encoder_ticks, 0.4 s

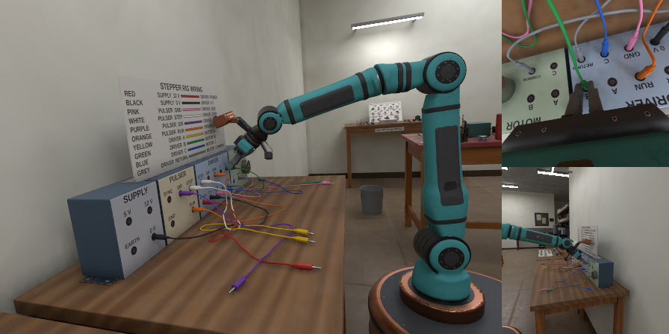R joints -29 -3 107 -16 31 21, 706 318 120, 68 22 -70, -30 95 0, 11. Camera 3 1161 310, 58 -79 -18, -81 -57 -9
1722,2019,3271,1870,2398,2289,11

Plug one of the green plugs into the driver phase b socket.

1722,2019,3269,1870,2400,2289,26
